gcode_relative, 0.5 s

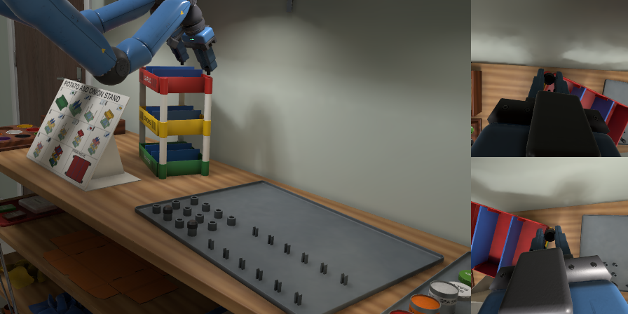R 742 -117 360, 52 6 -85, 11 -99 0, 23. L 837 133 359, 53 -6 -85, -10 -100 1, 23. Base. Camera -347 -1336 527, 68 68 -27, 71 -70 6

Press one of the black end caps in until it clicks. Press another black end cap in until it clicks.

T1 G91 G1 X4.3 Y1.0 Z-4.4 A-0.5 B2.1 C0.0 S0.0
T2 G91 G1 X3.1 Y1.7 Z-3.7 A0.0 B2.1 C0.0 S0.0
